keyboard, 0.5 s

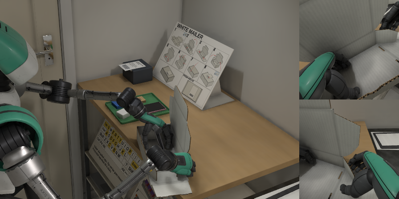R 112 971 1291, -16 79 59, 97 1 26, 49, tips 15 15 124, 21 80 125, 4 79 125, -13 79 121, -27 81 109. L 50 995 1452, 8 96 -27, -99 5 -11, 64, tips 17 -9 124, 21 -87 125, 4 -87 125, -12 -90 121, -27 -89 109. Base. Camera 1834, 1 48 88, 100 -2 0

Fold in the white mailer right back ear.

R> a26 w43 k3 l2 x1 index 0 -1 0 L> z2
